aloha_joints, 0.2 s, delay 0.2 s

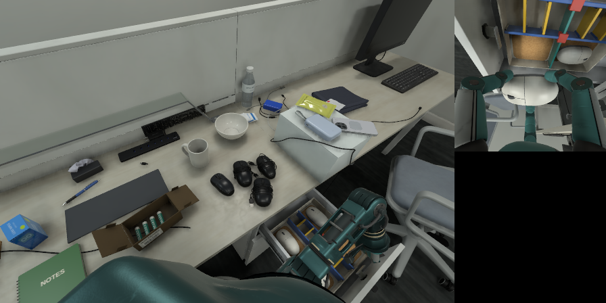R joints 10 24 93 -39 -111 -68, 544 -148 702, 40 -10 -91, 60 78 18, 66, tips 0 -42 152, 32 19 152, -39 23 152. Torso joints 499. Base. Head 41 49. Camera 89 51 1391, 49 43 -76, 66 -75 0
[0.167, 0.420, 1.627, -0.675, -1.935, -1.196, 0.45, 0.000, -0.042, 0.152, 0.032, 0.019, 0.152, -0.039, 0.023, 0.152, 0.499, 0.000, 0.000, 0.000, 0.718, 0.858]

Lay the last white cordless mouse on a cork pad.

[0.175, 0.482, 1.411, -0.636, -1.936, -1.106, 0.35, -0.001, -0.035, 0.150, 0.020, 0.019, 0.150, -0.024, 0.014, 0.149, 0.499, 0.000, 0.000, 0.000, 0.717, 0.858]
